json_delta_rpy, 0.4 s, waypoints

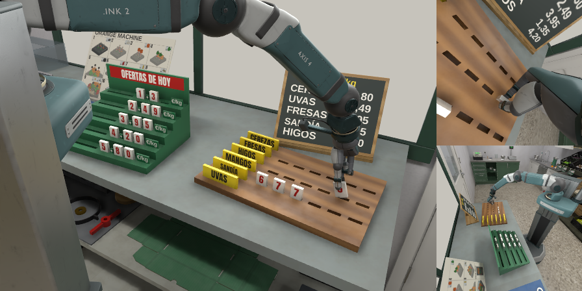R 271 -652 57, -40 4 -91, 72 -60 -35, 2, tips 16 32 124, 16 54 126, 6 43 67. Base. Camera -441 -326 567, 87 -1 -49, 0 -100 2

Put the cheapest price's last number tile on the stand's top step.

{"arm": {"position": {"x": 16.0, "y": 27.4, "z": 42.6}, "rotation": {"roll": -0.7, "pitch": -0.8, "yaw": 0.1}, "grip": 0.00, "thumb": {"thumb_x": -0.4, "thumb_y": 6.6, "thumb_z": -1.6}, "index": {"index_x": 0.9, "index_y": -2.9, "index_z": -2.0}, "middle": {"middle_x": 0.0, "middle_y": 0.0, "middle_z": -0.5}}, "base": {"forward": -0.1, "left": 0.0, "turn_left": 0.0}}
